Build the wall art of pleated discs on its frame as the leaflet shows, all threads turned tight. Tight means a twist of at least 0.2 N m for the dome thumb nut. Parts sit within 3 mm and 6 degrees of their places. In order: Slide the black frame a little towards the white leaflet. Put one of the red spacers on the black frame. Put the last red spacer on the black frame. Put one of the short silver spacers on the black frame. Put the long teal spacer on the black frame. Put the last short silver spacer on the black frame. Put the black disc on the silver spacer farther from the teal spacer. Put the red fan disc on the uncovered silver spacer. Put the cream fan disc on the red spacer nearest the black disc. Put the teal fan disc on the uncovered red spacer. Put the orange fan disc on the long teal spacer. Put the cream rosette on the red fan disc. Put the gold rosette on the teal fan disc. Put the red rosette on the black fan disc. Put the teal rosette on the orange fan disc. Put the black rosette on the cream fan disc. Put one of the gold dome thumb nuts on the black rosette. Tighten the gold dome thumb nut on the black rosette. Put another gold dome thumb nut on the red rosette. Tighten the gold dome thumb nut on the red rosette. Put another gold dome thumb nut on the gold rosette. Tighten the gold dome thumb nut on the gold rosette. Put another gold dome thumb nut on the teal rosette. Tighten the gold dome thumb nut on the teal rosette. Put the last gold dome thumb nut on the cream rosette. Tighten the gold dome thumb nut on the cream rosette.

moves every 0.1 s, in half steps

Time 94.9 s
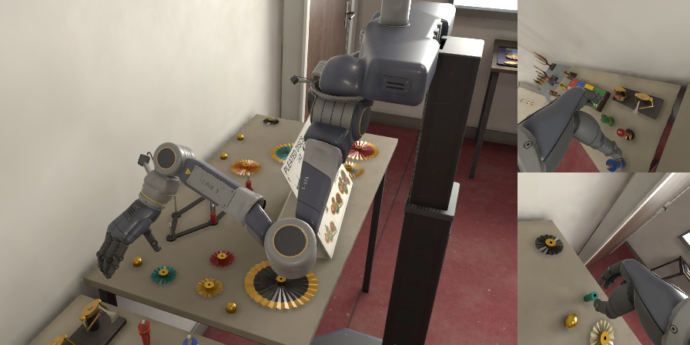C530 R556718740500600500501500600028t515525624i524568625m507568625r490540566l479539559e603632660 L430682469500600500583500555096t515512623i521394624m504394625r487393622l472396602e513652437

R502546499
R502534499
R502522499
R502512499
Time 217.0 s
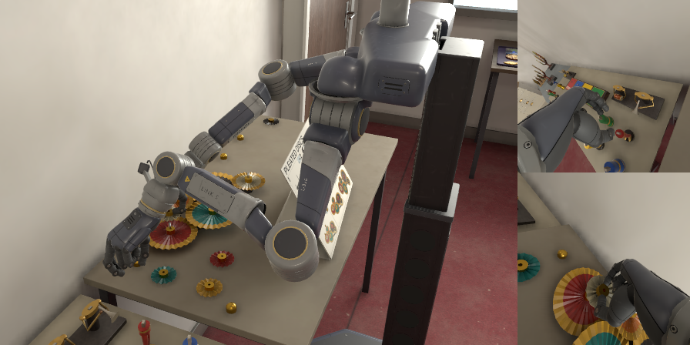C530 R435718558501600500400501507009t517529607i519563608m506545563r490543556l478542551e514635609 L430687468499600500584500555034t515478625i524429625m507429625r490460566l479461560e514652436

R499520496
R503504501
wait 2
R503498501
hold
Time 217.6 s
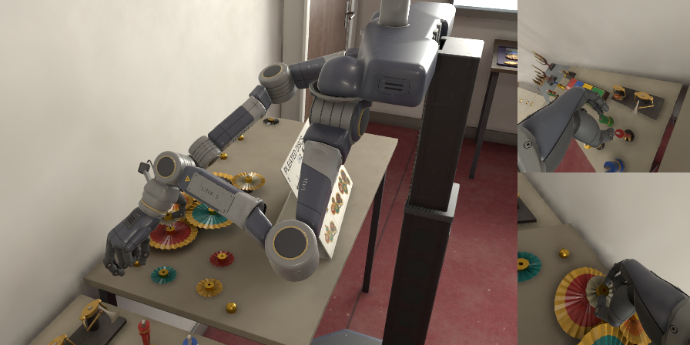C530 R435720558500600500400500506009t517529607i519563608m506545563r490543556l478542551e514637607 L430687469499600500584501555034t515478625i524429625m507429625r490460566l479461560e514652436

R504498502
hold
R506498501t501504498
hold
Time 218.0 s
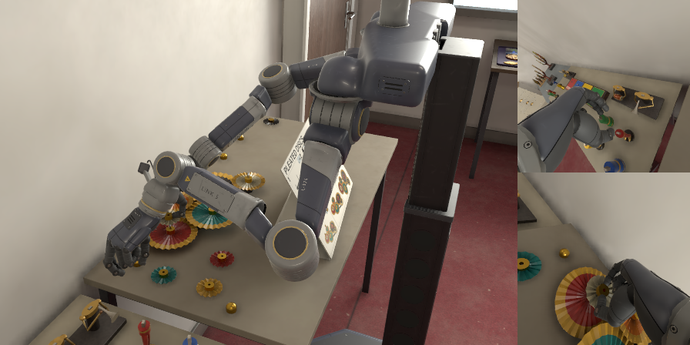C530 R435720558500600500400500506010t518529607i519563608m506545563r490543556l478542551e514637607 L430687469499600500584501555034t515478625i524429625m507429625r490460566l479461560e514652436

hold
hold
R502500503
R503504505
